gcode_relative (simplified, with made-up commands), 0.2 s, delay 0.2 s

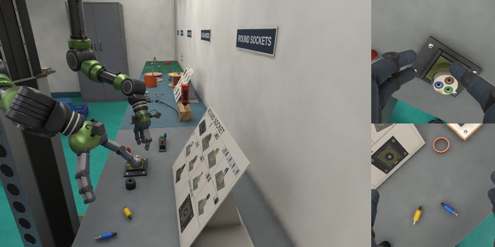R 490 -308 200, 55 -12 -83, -30 -95 -7, 126, tips 0 -75 146, 12 74 147, -12 74 147. L 394 80 91, -4 5 -100, 73 -68 -6, 38, tips 0 28 146, 12 -27 147, -12 -28 146. Base. Camera 777 -728 531, -23 90 -37, 97 24 0

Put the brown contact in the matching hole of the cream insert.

T2 G91 G1 X11.7 Y35.7 Z-3.4 A0.9 B0.0 C3.9 S39.0
